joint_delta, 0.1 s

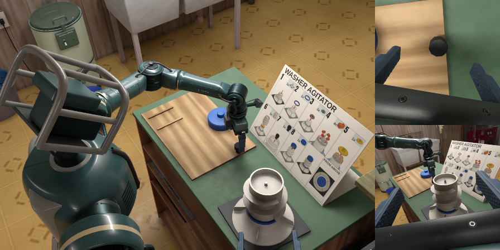R joints 9 40 25 111 -61 80 -53, 415 -276 337, 36 93 -6, 93 -36 11, 110. L joints 78 39 -87 74 -98 82 30, 552 253 88, 0 0 -100, -9 -100 0, 107. Torso joints 454. Base. Camera 164 -701 1202, 15 69 -71, 95 -29 -8

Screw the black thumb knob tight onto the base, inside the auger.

L495498499497498495499460 B500500500
